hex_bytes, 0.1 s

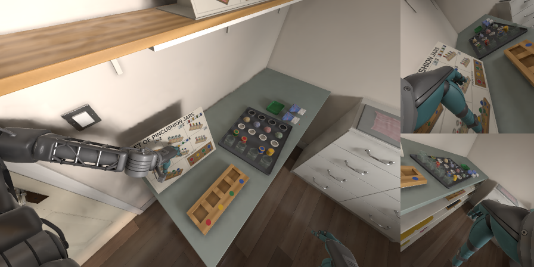R 397 611 -45, 0 100 0, 49 0 87, 96, tips 15 -12 123, 21 106 124, 4 106 125, -13 107 122. L -130 586 269, -1 100 1, -50 1 -87, 96, tips 15 12 123, 21 -106 124, 4 -106 125, -13 -107 122. Base. Head 30 53. Camera 751, 0 79 61, 100 0 0

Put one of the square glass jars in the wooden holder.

800800800800800800000800800800800800800800800800800800800800800800800800800000800800800800800800800800800800800800801800804800800
